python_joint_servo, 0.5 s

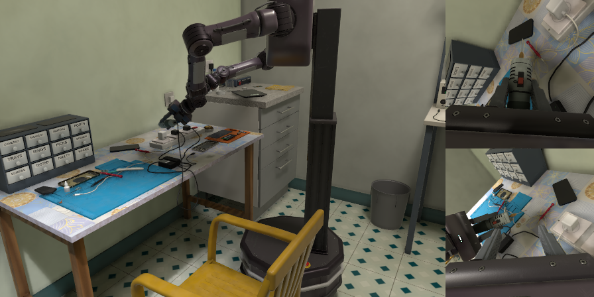R joints 29 41 -57 94 -18 -9 -104, 570 -30 226, 57 67 -48, 51 -74 -43, 62. L joints 80 30 -129 93 -4 -53 -125, 594 120 172, 80 -2 -60, -58 -33 -75, 34. Torso joints 824. Base. Camera -81 1595 603, 25 -91 -33, -97 -26 -2
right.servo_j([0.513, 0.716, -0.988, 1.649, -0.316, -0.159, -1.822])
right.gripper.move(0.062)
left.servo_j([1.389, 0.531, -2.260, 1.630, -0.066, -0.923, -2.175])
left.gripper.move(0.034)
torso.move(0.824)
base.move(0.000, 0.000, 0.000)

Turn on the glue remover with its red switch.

right.servo_j([0.612, 0.570, -1.037, 1.410, -0.426, 0.068, -1.867])
left.servo_j([1.462, 0.450, -2.215, 1.641, -0.282, -0.832, -2.278])
left.gripper.move(0.000)
